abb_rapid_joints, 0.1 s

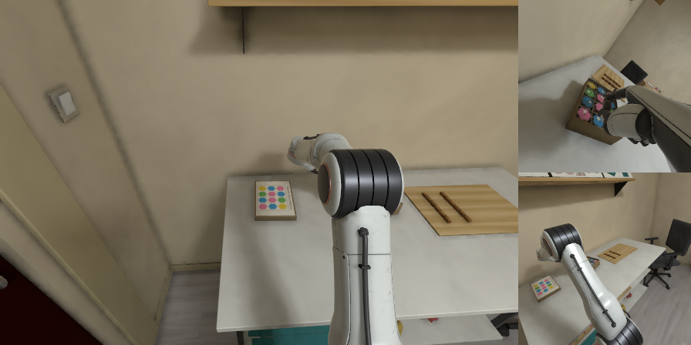R joints 2 34 87 -76 82 88, 683 -199 76, -1 -19 -98, 0 -98 19, 0, tips 47 111 135, 41 156 172, 8 57 91, -14 53 84, -31 53 77. Torso joints 418. Base. Camera 29 152 699, 80 -4 -60, -5 -100 0
MoveAbsJ [1.9,33.7,86.7,-76.2,82.0,88.4], vmax, fine, tool0;
g_MoveTo 0.0;
Set_thumb [46.9,110.6,134.6];
Set_index [40.8,155.9,172.1];
Set_middle [7.9,56.7,91.0];
Set_ring [-14.1,53.4,83.5];
Set_little [-31.0,53.2,77.1];
Set_torso [418.2];
Set_base [0.0,0.0,0.0];

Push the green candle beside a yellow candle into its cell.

MoveAbsJ [3.7,40.2,76.7,-76.3,82.6,84.6], vmax, fine, tool0;
Set_thumb [46.6,110.8,134.6];
Set_index [40.9,156.1,172.0];
Set_middle [7.9,56.7,90.9];
Set_ring [-14.2,53.4,83.6];
Set_little [-30.6,53.2,76.9];
